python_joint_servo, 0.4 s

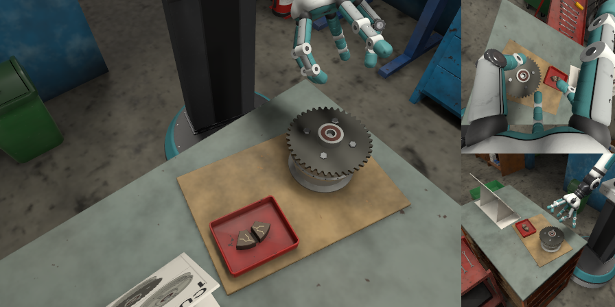R joints 0 9 138 1 -14 107, 589 -3 270, 73 -1 -68, -23 -95 -23, 73, tips 0 -45 147, 109 -35 133, 26 36 146, -26 36 146, -113 -37 129. Torso joints 803. Base. Camera 924 -315 674, -52 18 -83, 38 92 -4
arm.servo_j([0.005, 0.158, 2.414, 0.025, -0.249, 1.873])
arm.gripper.move(0.073)
arm.move_thumb(0.000, -0.045, 0.147)
arm.move_index(0.109, -0.035, 0.133)
arm.move_middle(0.026, 0.036, 0.146)
arm.move_ring(-0.026, 0.036, 0.146)
arm.move_little(-0.113, -0.037, 0.129)
torso.move(0.803)
base.move(0.000, 0.000, 0.000)

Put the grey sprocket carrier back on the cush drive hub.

finish()
